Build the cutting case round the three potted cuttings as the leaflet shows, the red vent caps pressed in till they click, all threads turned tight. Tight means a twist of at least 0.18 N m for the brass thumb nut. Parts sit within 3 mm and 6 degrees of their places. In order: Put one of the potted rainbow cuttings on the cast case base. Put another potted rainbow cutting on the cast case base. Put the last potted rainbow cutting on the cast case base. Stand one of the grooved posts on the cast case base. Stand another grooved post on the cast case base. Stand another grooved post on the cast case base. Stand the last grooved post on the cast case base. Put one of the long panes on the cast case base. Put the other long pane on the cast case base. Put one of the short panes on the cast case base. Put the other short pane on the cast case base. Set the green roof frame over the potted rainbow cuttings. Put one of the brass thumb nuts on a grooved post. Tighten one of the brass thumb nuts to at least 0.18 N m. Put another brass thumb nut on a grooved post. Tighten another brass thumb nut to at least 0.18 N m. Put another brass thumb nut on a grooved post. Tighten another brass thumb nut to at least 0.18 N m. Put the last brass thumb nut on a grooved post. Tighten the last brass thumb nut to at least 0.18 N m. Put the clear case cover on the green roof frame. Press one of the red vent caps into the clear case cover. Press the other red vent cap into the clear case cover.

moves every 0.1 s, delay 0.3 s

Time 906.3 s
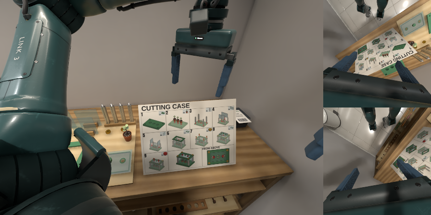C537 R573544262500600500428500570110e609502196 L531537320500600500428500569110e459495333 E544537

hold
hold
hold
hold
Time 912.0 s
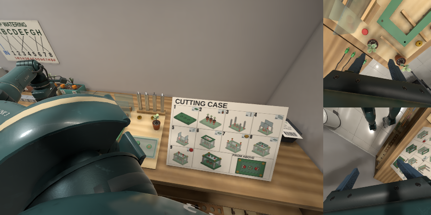C539 R577544250500600500440500580110e602501180 L365605379501600501531500405066e398549310 E553538

hold
hold
L500500500
L500502500
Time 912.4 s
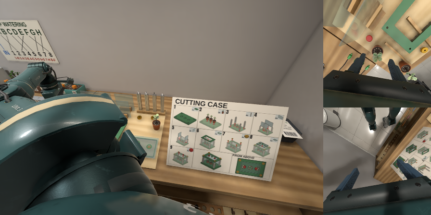C539 R577544250500600500440500580110e602501180 L366608381501600501531501405066e400550314 E553538

L500508499499501499500
L499517498
L500528499
L499534500e506519504
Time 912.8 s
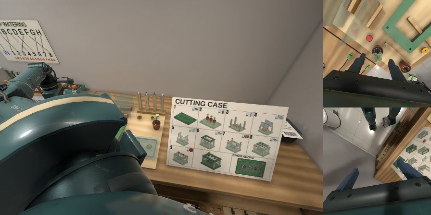C539 R577544250500600500440500580110e602501180 L366609381502600501531500405066e400551314 E553538

L500533501e507518506
L500528500
L499520500
L500513500
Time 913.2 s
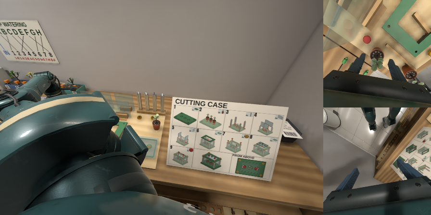C539 R578544250500600500440500580110e602501180 L366622381503600501531500405066e402557316 E553538

L500507500
L500503500
hold
L500499501500500500497
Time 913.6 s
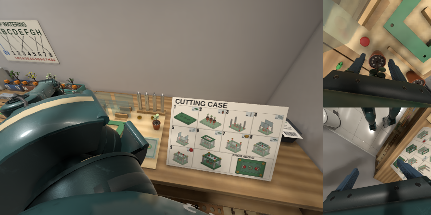C539 R578544250500600500440500580110e602501180 L366628381502600500531500405066e403559318 E553538

hold
L500500500500500500497
hold
L500500500500500500497
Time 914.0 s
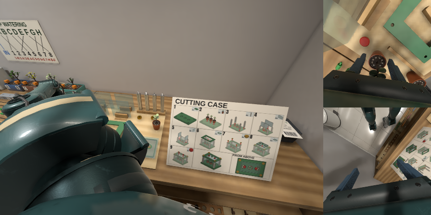C539 R577544250500600500440500580110e602501180 L366628381502600500531500405063e404559319 E553538

hold
L500500500500500500497
hold
L500500500500500500497
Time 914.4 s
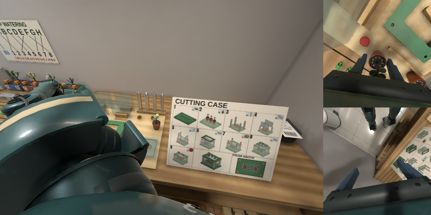C539 R577544250500600500440500580110e602501180 L366628381502600500531500405057e404559318 E553538

hold
L500500500500500500497
hold
L500500500500500500497
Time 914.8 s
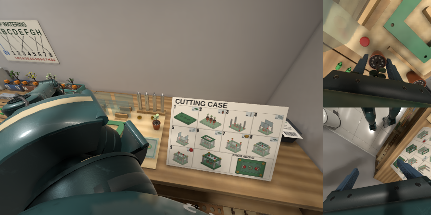C539 R577544250500600500440500580110e602501180 L366628381502600500531500405051e404559318 E553538

hold
L500500500500500500497
hold
L500500500500500500497
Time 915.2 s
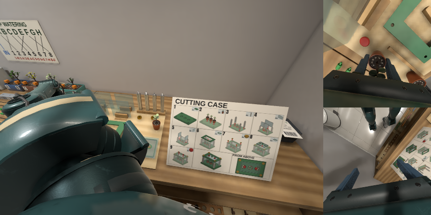C539 R577544250500600500440500580110e602501180 L366628381502600500531500405044e404559318 E553538

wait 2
L501491500
L504482499
L517473497
L532470495
L544472493e485495469
L552478492
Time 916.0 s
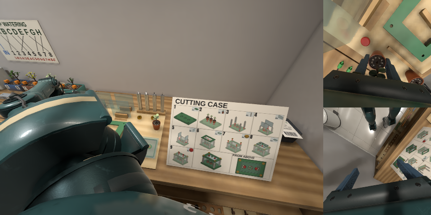C539 R578544250500600500440500580110e602501180 L367623381502600500531500405044e400556314 E553538

L556483492
L557486491500499499500
L557488491e497501491
L558490491e499502496
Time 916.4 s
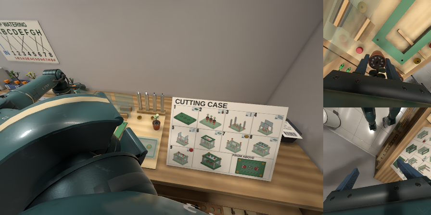C539 R578544250500600500440500580110e602501180 L386613378501600501530500405044e395554303 E553538

L559491492e501501503
L559492493499499499500e503501509
L559492494e505501514
L559492496e507500519
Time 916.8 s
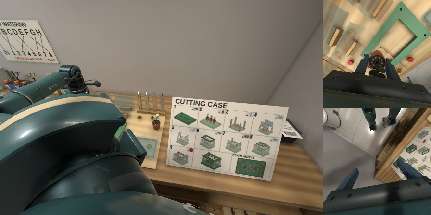C539 R577544250500600500440500580110e602501180 L409607374501600501531501405044e394554300 E553538

L558491498e509499523
L558492500500499500500
L559491502
L558491503
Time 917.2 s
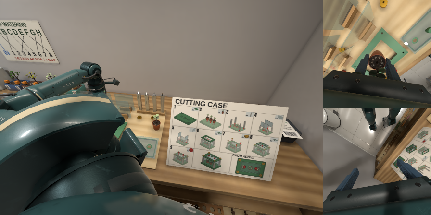C539 R577544250500600500440500580110e602501180 L433604372502600500532500405044e397554308 E553538

L558491506500500499500e523493538
L557492508
L557491510500499499500
L557491512
